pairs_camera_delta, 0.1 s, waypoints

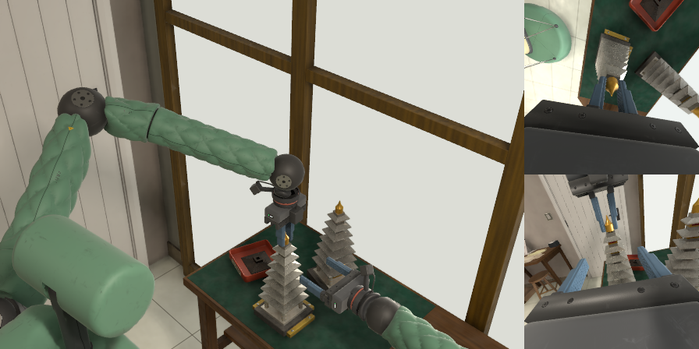R 140 244 1545, -69 -40 61, 73 -39 57, 88. L 59 167 1597, 0 83 56, 66 -42 62, 21. Camera 1314, -1 -83 -56

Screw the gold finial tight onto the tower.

R: position x=+1 y=+1 z=+1 rotation rx=-0.1 ry=+0.0 rz=+0.4 | L: position x=+1 y=+1 z=+1 rotation rx=+0.1 ry=+24.8 rz=+16.9 grip=-21
